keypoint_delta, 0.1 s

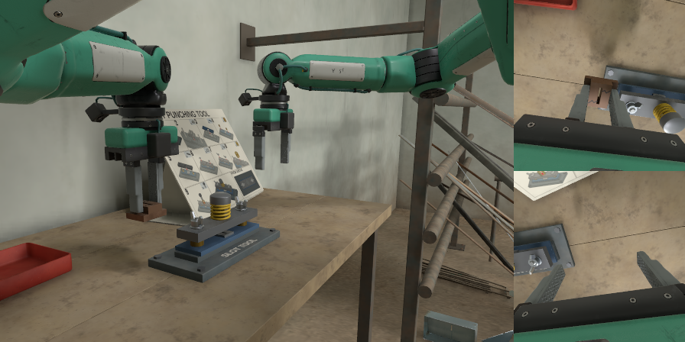R 39 126 898, 0 100 0, 51 0 86, 110. L -178 154 612, 0 100 0, 52 0 85, 30. Base. Camera 274, 0 16 99, 100 -1 0

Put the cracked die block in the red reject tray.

R500500500 L444499494483500474514500525 B500500500
